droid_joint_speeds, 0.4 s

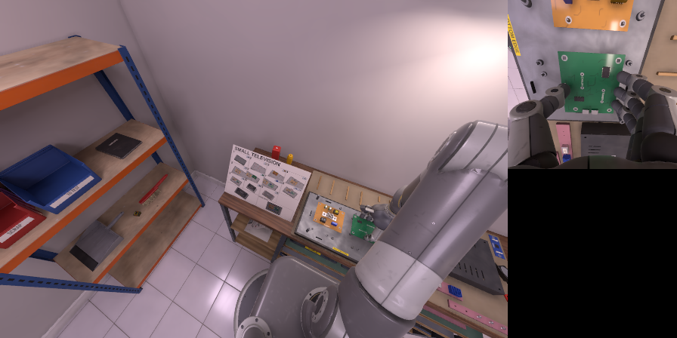R joints 7 39 -15 116 12 31 -46, 508 -162 935, 0 0 -100, 100 2 0, 79, tips 0 -52 176, 30 50 178, 0 50 178, -30 50 178. Torso joints 880. Base. Head 28 52. Camera 7 192 1742, 54 29 -79, 47 -88 0

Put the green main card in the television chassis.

[0.02, 0.04, 0.02, -0.02, 0.02, -0.03, 0.00, 0.58, 0.000, 0.000, 0.000, 0.000, 0.000, 0.000, 0.000, 0.000, 0.000, 0.000, 0.000, 0.000, 0.000, 0.000, 0.000, 0.000, 0.00, 0.00]
